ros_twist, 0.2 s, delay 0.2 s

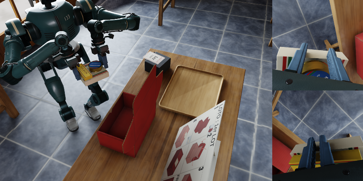R 468 -60 148, 25 4 -97, -97 7 -25, 9. L 460 96 148, 24 -5 -97, 97 1 24, 38. Base. Camera 1367 -278 925, -59 37 -71, 56 83 -4

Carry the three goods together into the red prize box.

right_twist: {linear: {x: 0.000, y: 0.000, z: 0.000}, angular: {x: 0.00, y: 0.00, z: 0.00}}
right_gripper: {position: 0.010}
left_twist: {linear: {x: 0.000, y: 0.000, z: 0.000}, angular: {x: 0.00, y: 0.00, z: 0.00}}
left_gripper: {position: 0.038}
cmd_vel: {linear: {x: 0.017, y: -0.072}, angular: {z: 0.08}}
